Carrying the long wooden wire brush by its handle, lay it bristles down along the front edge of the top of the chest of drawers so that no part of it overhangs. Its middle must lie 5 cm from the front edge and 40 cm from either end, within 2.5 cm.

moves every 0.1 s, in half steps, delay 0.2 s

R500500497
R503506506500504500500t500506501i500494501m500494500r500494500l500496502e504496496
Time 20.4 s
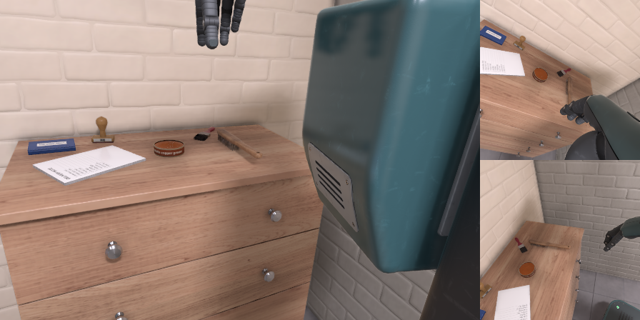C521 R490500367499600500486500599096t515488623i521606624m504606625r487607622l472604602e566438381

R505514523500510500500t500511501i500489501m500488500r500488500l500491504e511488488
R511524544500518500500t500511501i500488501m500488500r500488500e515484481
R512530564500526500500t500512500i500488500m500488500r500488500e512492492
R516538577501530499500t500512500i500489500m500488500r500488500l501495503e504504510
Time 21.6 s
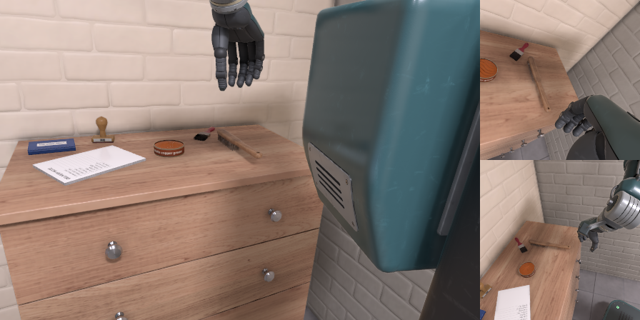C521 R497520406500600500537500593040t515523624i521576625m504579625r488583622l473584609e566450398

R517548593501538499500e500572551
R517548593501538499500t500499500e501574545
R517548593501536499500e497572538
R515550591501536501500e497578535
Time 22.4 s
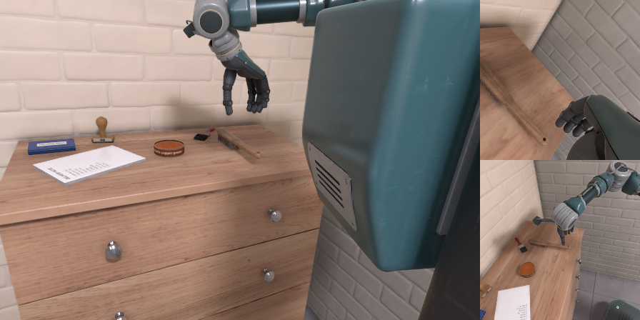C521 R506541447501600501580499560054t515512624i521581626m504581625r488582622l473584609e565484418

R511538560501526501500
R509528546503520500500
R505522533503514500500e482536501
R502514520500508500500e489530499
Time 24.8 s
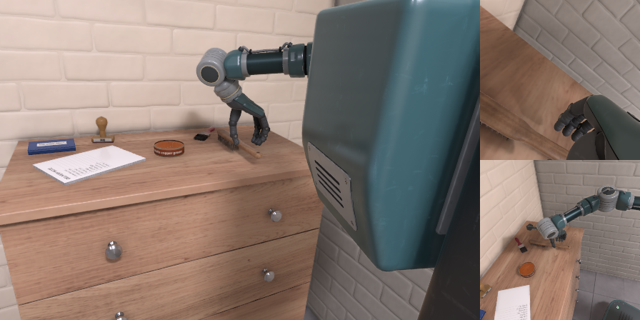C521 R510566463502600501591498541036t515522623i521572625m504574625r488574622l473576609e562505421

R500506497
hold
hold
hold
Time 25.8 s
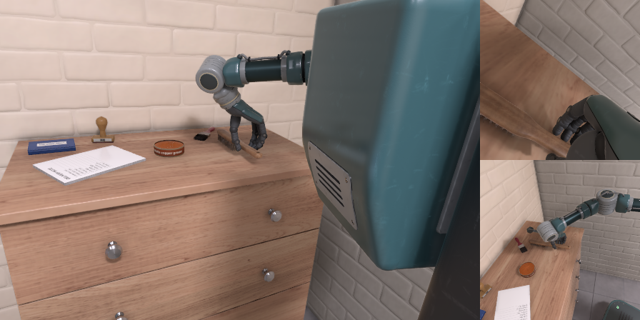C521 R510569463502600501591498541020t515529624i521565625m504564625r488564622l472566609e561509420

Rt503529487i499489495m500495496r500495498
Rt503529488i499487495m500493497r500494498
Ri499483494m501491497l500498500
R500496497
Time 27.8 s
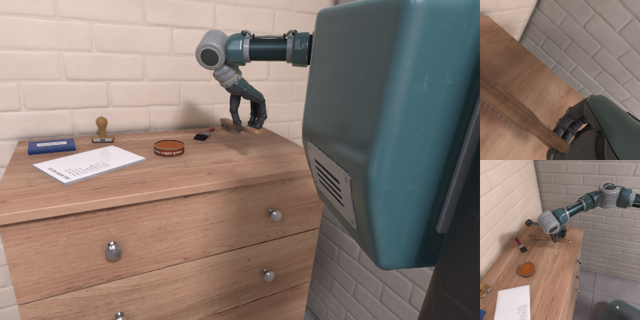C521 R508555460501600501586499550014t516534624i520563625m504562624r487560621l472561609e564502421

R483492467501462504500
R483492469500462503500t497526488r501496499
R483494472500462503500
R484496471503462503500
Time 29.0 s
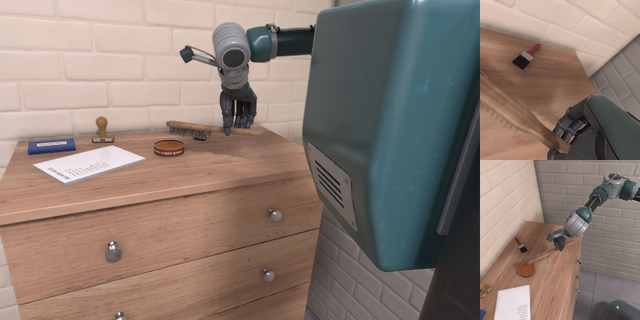C521 R498553443495600501524501597014t515533623i520563625m504562624r487561622l472561609e576496424

R484506474501460504500e522500504
R484508474500462503500
R486508475500464503500
R486512475501466504500
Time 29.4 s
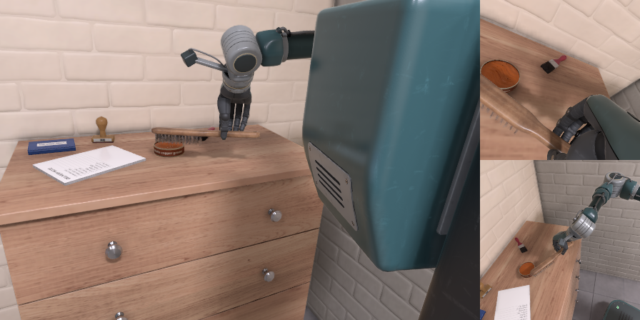C521 R495554438493600500496500600014t515533623i520563625m504562624r487561622l472561609e581496424

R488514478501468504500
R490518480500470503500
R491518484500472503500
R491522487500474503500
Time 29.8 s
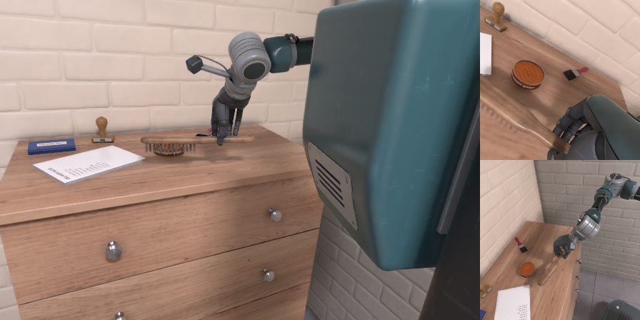C521 R492557434492600499473499596014t515533623i520563625m504562624r487561622l472561609e584498425

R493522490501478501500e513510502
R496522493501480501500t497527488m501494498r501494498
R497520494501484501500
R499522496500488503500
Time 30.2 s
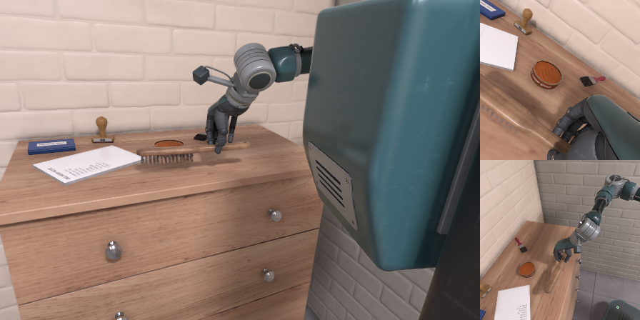C521 R491562432492600497457499590014t515533623i520563625m504562624r487561622l472561609e587501426

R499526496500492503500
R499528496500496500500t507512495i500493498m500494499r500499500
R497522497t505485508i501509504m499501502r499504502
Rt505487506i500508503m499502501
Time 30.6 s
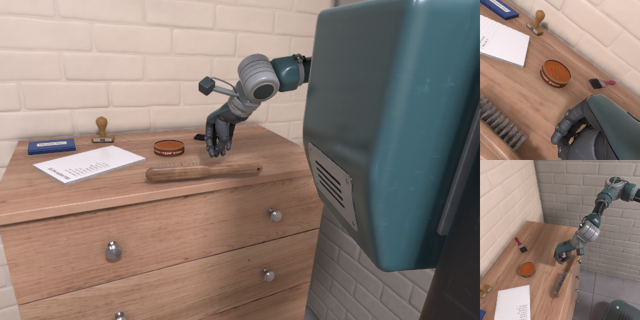C521 R491566431491600497450498586000t510551617i520552621m505559623r488555620l472561609e589504426

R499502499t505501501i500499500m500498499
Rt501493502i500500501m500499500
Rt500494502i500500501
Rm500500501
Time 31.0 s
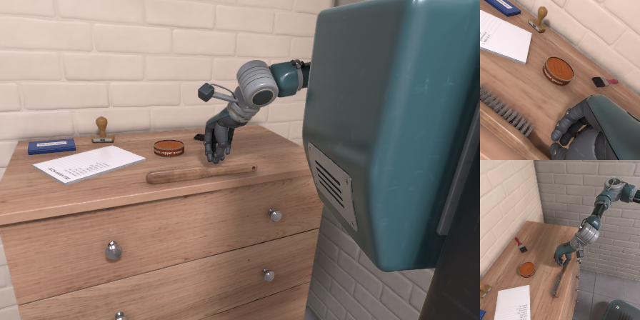C521 R491569431491600497449498586000t515544622i521556624m504558624r487559622l472561609e588505426

Rt500493502i500505501m500504501r500503500l500503500
R499492496501502499500t500490500i500510500m500509500r500509500l500509500
R502486493500504497500t500485500i500514500m500514500r500513500l500514500
R505484487502508496500t500486500i500513500m500513500r500513500
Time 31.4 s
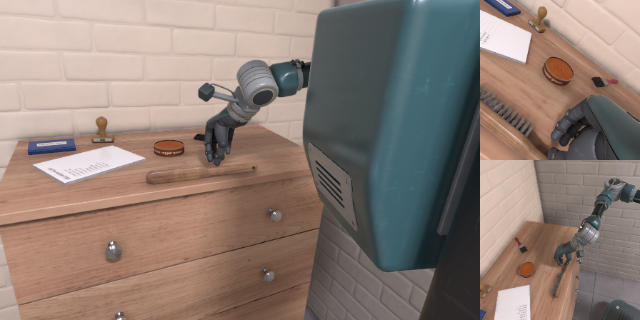C521 R491569431491600497450498586011t515534624i521560625m504560625r487561622l472562609e588505426

R508488485502512493500t500491500i500508500m500508500l500508500
R511494482502514490500
R511500482503514489500
R508508485503512492500
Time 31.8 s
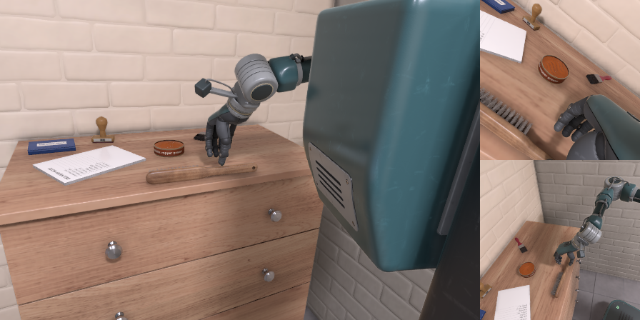C521 R492566429495600498456499590039t515520624i521574625m504574625r487575622l472576609e586503426

R505514490503510494500
R503522494500506497500
R502528496
R500528497
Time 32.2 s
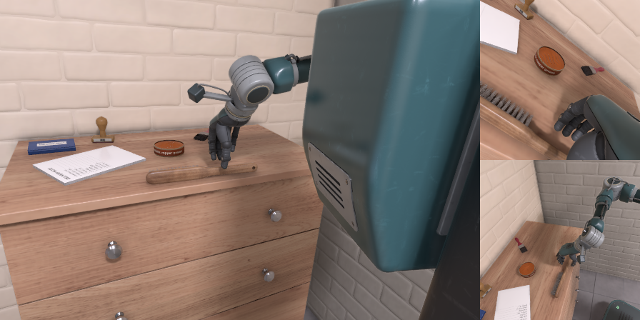C521 R494568427499600500463499593040t515519624i521574625m504574625r487575622l472577609e583502425

R499524499
R497518497
R497512497
R500508497
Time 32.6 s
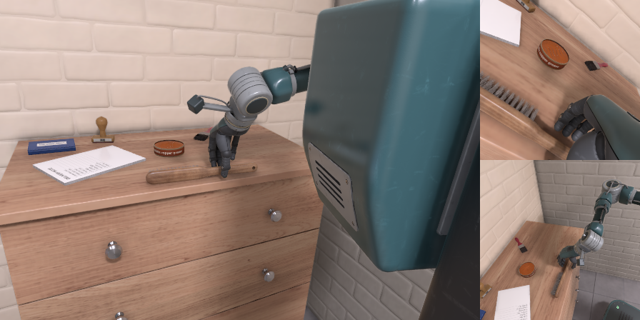C521 R494573427500600500463500593040t515519624i521574625m504574625r487575622l472577609e582506426

hold
hold
hold
R499498496t500503500i500498500m500498500r500496500l500497500
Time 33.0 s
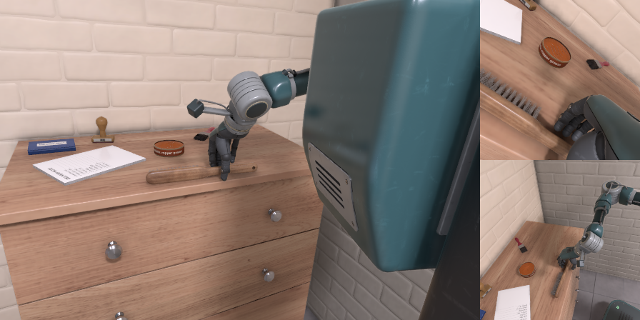C521 R494574427500600500463500593040t515519624i521574625m504574625r487575622l472577609e582507426

R497496494t500506500i500496500m500495500r500494500l500495500
Ri500496500l500495500
Rt500504500i500496500m500496500r500494500l500495500
Rt500504500i500496500m500496500r500494500l500495500
Ri500496500m500496500r500494500l500495500
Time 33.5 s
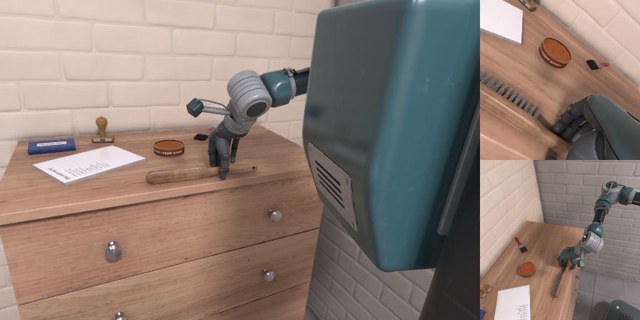C521 R494574427500600500463500593030t515525624i521570625m504570625r487569622l472571609e582507426

Rt500504500i500496500m500496500r500494500l500495500
Rt500504500i500496500m500496500r500494500l500495500
Rt500504500i500496500m500496500r500494500l500495500
Rt500504500i500496500m500495500r500494500l500495500
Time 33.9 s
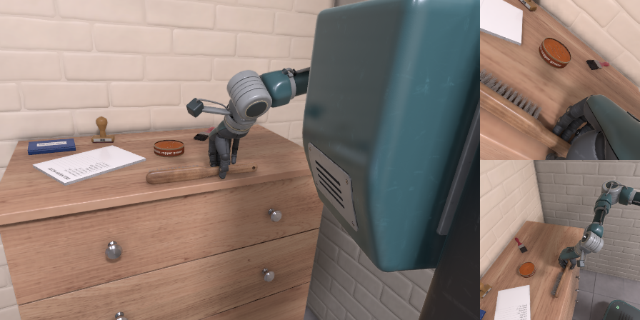C521 R494574427500600500463500593022t515528624i521566625m504565625r487562622l472566609e582507426

Rt500504500i500495500m500495500r500494500l500495500
R497498497t500502500i500495500m500495500l500495500
R499490499t500499500i500495500m500495500r500500499l500495500e496486498
R499480499i500495500m500495500l500495500e499480499
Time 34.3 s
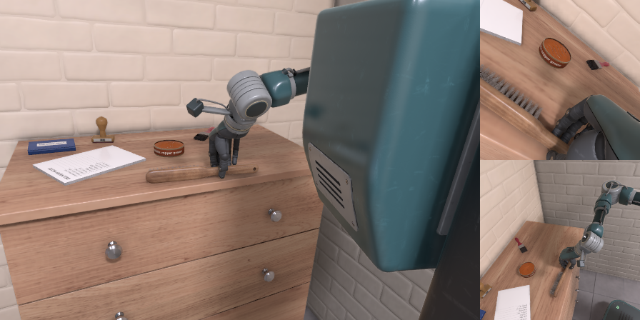C521 R494574427500600500463500593013t515532625i521560625m504560625r487556623l472560609e582507426

R499470501i500499500m500495500l501496500
R497464503i500501500m500495500
R495464507t500510498i500496499m500499500r500499500l500498500
R494472505t502523493i499489496m500497497r501498499
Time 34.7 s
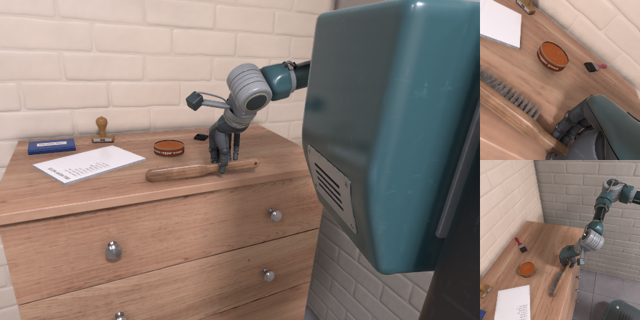C521 R494570427500600500463500593012t515529625i521557626m504554626r487556621l472554609e582504425

R496484504t504534486i499483493m501493495r501496499l500499500
Rt504534484i499481491m501490494l501498499
Rt504533485m501489495l501497499
Rt503533485i498480491r500497499l501498499
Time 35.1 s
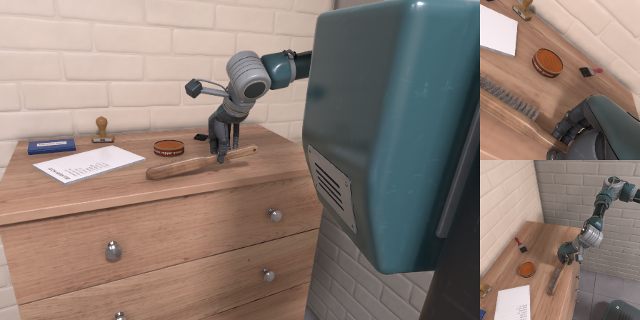C521 R493565428500600500463500593008t516533624i521557626m504555625r488554621l472553609e582501425

hold
R503492500l500499500
R507480505497502500500i491485493m500492496l499499500
R514472512490504501500
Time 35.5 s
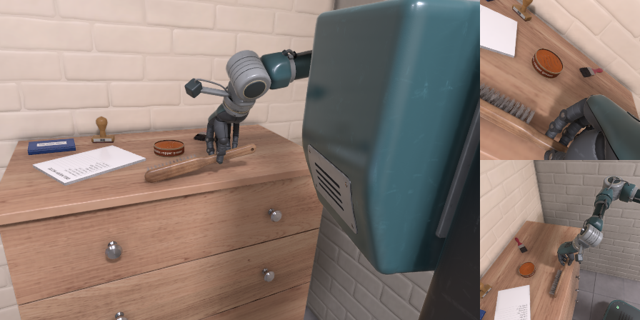C521 R493565428500600500463500593007t518530625i529552624m505553625r488553621l474552609e582501425

R520474519479506500500
R524480524470510500500t501535484i497481492
R526486525465512500500
R524490524463512501500e532510503
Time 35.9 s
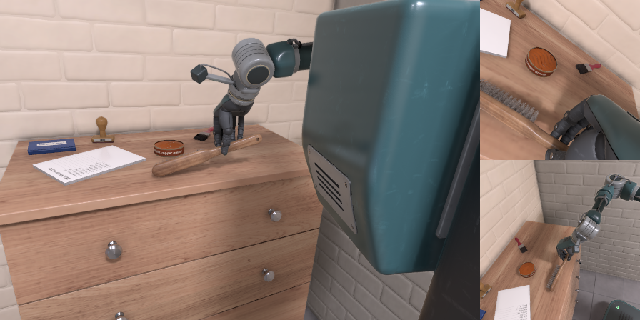C521 R496561431500600490466509594007t517533624i521557626m504554625r488552620l473551609e586500425

R524492524462512502500t501531485i504478490m500490495r500499500l500499500
R523496522462512502500
R523500522462512502500t500530486r500499500
R523500520462512500500
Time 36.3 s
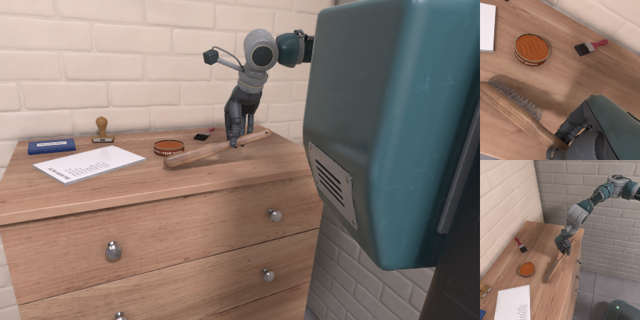C521 R502559436496592462475536590006t517535624i516558626m503554625r488551620l473550609e594503426

R523502520462512500500t499530486r500499500
R522502518463512501500
R522504521463512501500t498530486i504476489r500499500
R523506520463512501500
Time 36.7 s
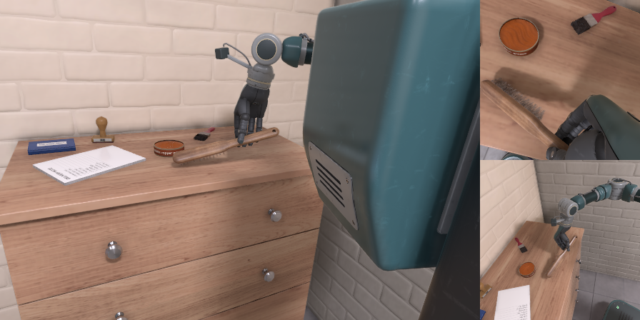C521 R506559439492581442481556581006t517535624i516558626m503554625r488550620l473550609e596507426

R523508520463512501500t497530486r500498499
R522510518463510501500
R520512517466510501500
R519514515467510500500e486520499
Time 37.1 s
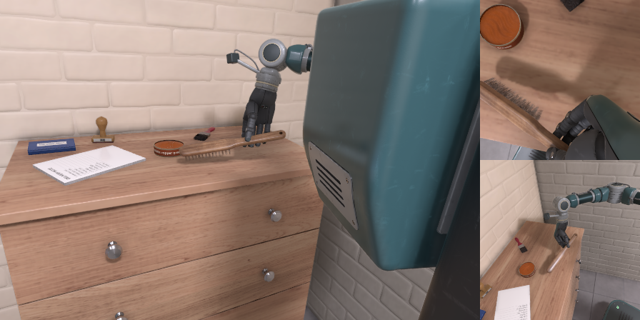C521 R511559443485563424487575565006t517534624i519558626m503554625r487551621l473550609e597513426

R521514514470510500500t496530486e490518498
R519514512473508500500
R515516511477508502500
R514516509480506502500
